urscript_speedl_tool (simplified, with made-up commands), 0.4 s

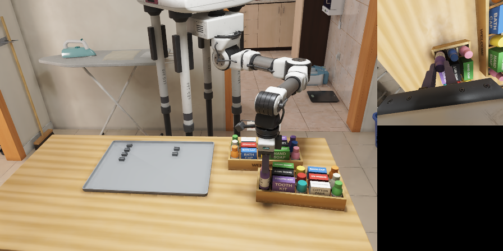R 201 627 822, 0 100 -1, 24 1 97, 20. Base. Camera 759, -4 49 87, 100 7 0

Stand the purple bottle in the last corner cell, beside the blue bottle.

speedl(in_tool([0.000, 0.002, 0.084, 0.00, 0.00, 0.00]), a=5)
rq_move(228)
set_base([0.000, 0.000, 0.000])
